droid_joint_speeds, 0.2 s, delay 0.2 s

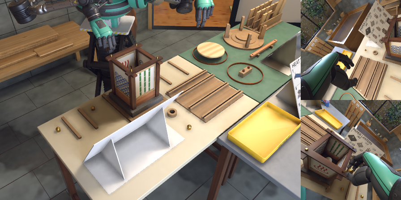R joints 84 18 -75 113 63 -76 44, 367 130 311, -2 1 -100, 63 77 -1, 10, tips 17 38 123, 23 63 123, 3 63 123, -10 40 66, -21 39 60. L joints 133 141 -78 133 87 -101 3, 172 517 382, 0 0 -100, -96 -29 0, 36, tips 15 -21 124, 24 -72 125, 6 -72 126, -10 -40 66, -21 -39 60. Torso joints 321. Base. Camera 1399 505 980, -73 -13 -67, -18 98 1

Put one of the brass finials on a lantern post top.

[0.00, -0.01, -0.01, 0.00, -0.01, 0.00, 0.01, 1.00, 0.000, 0.000, 0.000, 0.000, 0.000, 0.000, 0.000, 0.000, 0.000, 0.000, 0.000, 0.000, 0.000, 0.000, 0.000, 0.00, 0.01, 0.00, -0.01, 0.00, 0.00, -0.02, 0.62, 0.000, 0.000, 0.000, 0.000, 0.000, 0.000, 0.000, 0.000, 0.000, 0.000, 0.000, 0.000, 0.000, 0.000, 0.000, 0.000, 0.000, 0.000, 0.00]
